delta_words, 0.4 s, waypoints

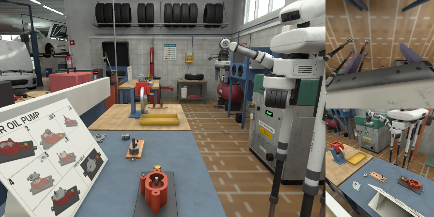R 379 121 1355, -4 100 2, -24 -3 97, 110. Base. Camera 383, 0 23 97, 100 0 0

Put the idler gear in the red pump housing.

R near 1 tipaway 0 B521563509
